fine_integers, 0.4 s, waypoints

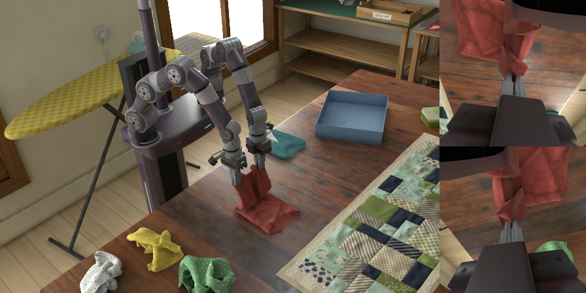R 444 -73 158, 4 0 -100, 100 -6 4, 4. L 451 62 158, 4 -1 -100, -100 6 -4, 6. Base. Camera 1377 -995 1214, -61 56 -56, 72 69 -9
44376,-7278,15826,22692,21335,477,364,45066,6197,15750,-21385,22704,-444,639,0,0,0

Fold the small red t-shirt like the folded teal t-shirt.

41083,-7072,16049,22849,21474,206,613,41883,6427,16171,-21442,22869,-168,588,7,-8,0
